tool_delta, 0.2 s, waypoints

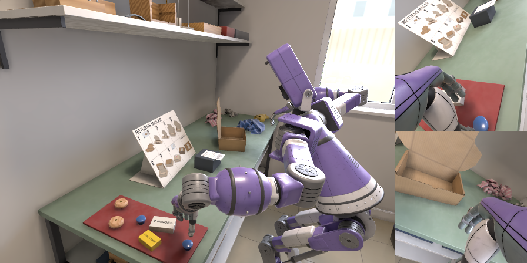R 550 460 1436, -1 100 -1, -80 0 60, 59, tips 15 10 124, 21 84 125, 4 84 125, -12 84 122. L -21 512 563, -1 100 0, 36 0 -93, 54, tips 15 -12 124, 24 -82 125, 6 -82 125, -10 -40 66. Base. Camera 1410, 1 34 94, 100 -2 0

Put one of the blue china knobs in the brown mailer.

R500500500500500500501t500500500m500500500r500500500 L502503533500500500499t500500500i500500500m500500500r500500500 B500500500
